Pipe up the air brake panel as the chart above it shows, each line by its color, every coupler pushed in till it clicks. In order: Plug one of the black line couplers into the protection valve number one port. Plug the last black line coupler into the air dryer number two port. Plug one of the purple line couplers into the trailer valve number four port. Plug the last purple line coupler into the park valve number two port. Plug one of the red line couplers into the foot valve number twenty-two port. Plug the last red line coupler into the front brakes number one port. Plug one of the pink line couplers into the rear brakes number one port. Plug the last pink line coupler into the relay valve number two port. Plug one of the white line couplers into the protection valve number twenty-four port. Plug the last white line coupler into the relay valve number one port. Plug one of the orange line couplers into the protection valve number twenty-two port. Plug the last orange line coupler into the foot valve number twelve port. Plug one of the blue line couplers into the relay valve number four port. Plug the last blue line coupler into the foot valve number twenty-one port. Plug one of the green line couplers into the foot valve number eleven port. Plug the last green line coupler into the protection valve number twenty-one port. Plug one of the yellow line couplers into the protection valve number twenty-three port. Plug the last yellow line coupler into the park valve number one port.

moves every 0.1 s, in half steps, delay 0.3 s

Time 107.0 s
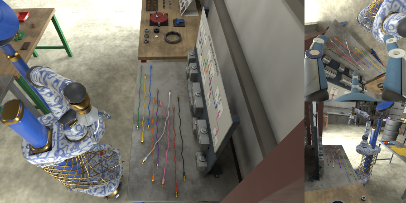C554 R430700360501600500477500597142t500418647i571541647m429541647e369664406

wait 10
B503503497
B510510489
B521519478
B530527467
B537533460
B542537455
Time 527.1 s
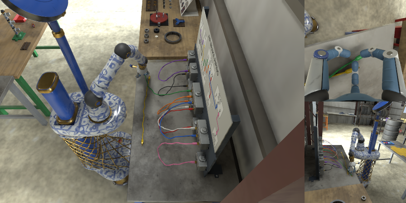C554 R470817555489592537568480570027t500479633i519511632m481511632e452698485

R522500506501510502500
R532500508500514500500
R533500510500514500500
R529502507500512500500
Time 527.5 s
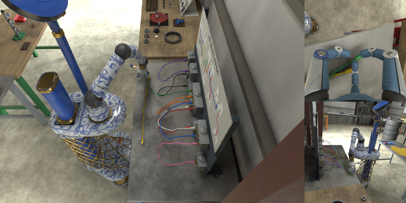C554 R472817555489592538571480568027t500479633i519511632m481511632e453698484

R522500506500510500500
R512498503
hold
R500500500
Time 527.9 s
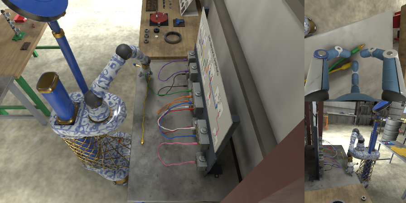C554 R479817557492592538576481562027t500479633i519511632m481511632e454700486

hold
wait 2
R496508511500494500500
R494518520500486500500
R490526528500482500500
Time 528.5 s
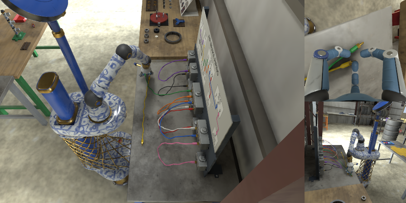C554 R479817557493592538577481561027t500479633i519511632m481511632e454700486

R489528529500482500500
R493530518500486500500
R496528506
R499518494502498499500
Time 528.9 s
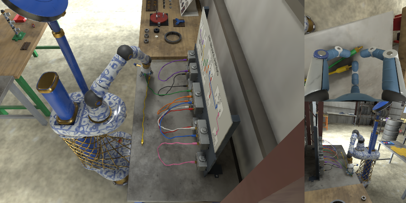C554 R477821562489592537570481569027t500479633i519511632m481511632e455707490

R502512488t500502501i498499500m501499501
R502514490t500503501i496497500m502497501
R501516493t500502502m502497502
Rt500502502i496497500m502497502
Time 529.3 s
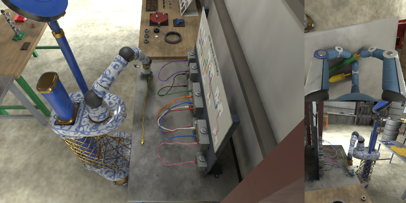C554 R477825563487592537566480572025t500481631i519511632m483511631e457709490

R501518497t500502502i501500500m497499502
Rt500499501i496498498m500497500
Rt500499500i494497497m501497499
hold
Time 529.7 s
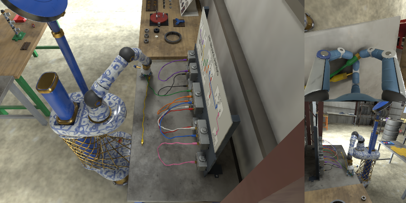C554 R477826562487592537567480572018t500486631i517510633m487510631e457709490

hold
R501514497
R501510497503500501500
R501506497513500505500
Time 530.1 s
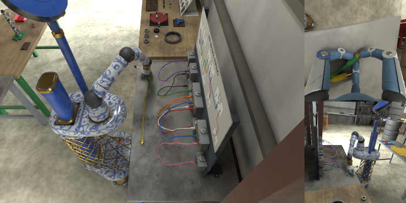C554 R477826562487592537567480572018t500486630i518510632m488510630e457709490

R500502496526500510500e560514441
R500498496534502513500
R499496498536502513500t500502500i496498499m504496498
R499494498536504513500t500503499i497498499m504494497
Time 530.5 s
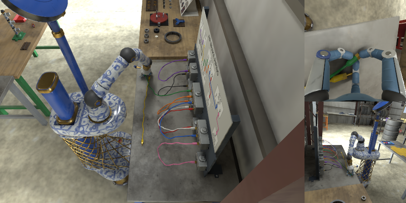C554 R477825562485589543567478571016t500485630i515509631m488509631e463710484

R500492500538506512500i496498499m505494497
R502488499538506512500t500504498i495497498m506494496
R501482497536508513500t500505498i495497497
R502474499525510507500m507493495
